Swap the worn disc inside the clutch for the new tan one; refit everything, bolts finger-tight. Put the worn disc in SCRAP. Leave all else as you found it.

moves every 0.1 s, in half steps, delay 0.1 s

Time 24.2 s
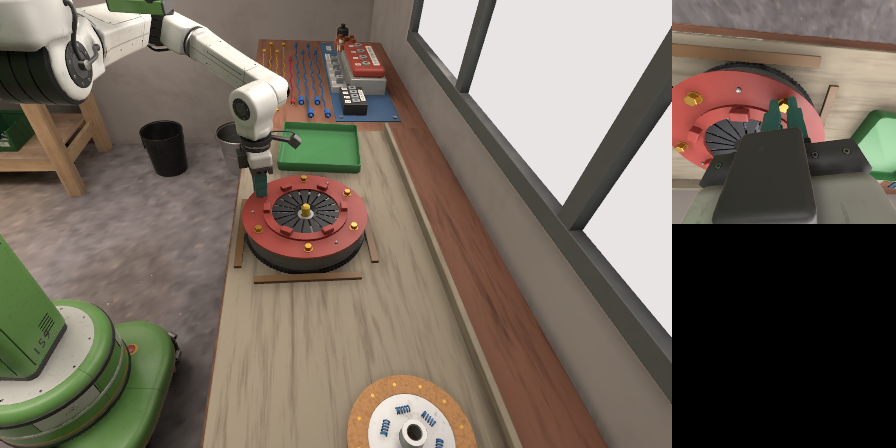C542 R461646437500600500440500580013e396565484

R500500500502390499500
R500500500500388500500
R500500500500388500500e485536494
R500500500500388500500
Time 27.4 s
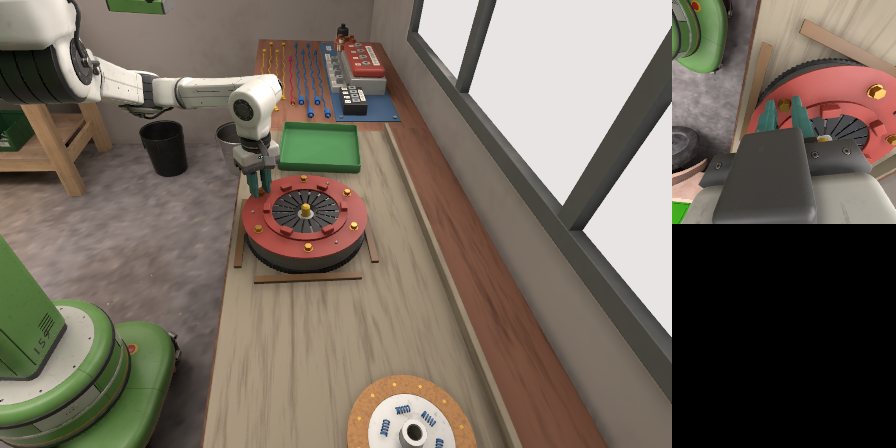C542 R460646437500600500588500547023e387599473

R500498500500606500500e508446528
R500500500500606500500
R500500500500604500500
R500500500498604501500e508456519
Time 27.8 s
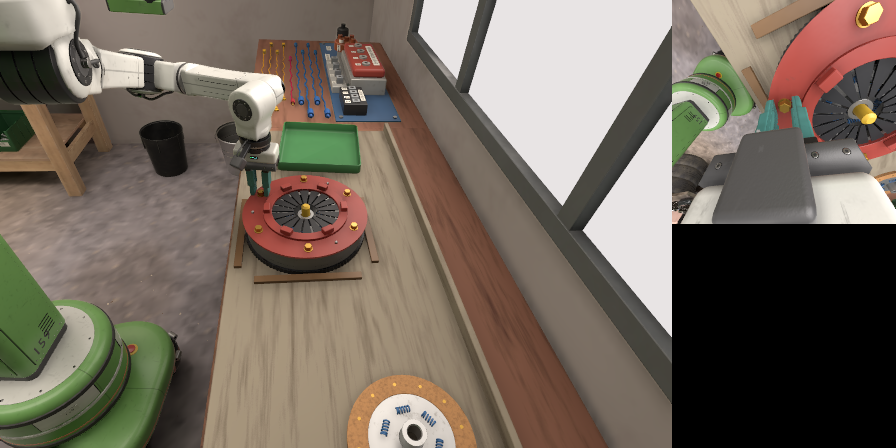C542 R460646437500600500596500473023e389588478

R500498500498606501500
R500498500500606500500e511452517
R499500498499606498500
R500500500499606498500
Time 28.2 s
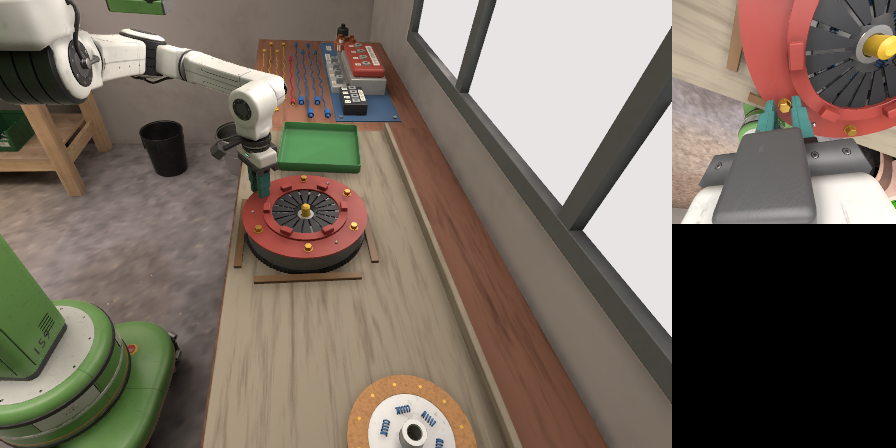C542 R460646437500600500543500410023e391579481

R500500500500606500500
R500498500500604500500e516456510
R500500500500604500500
R500500500500606500500
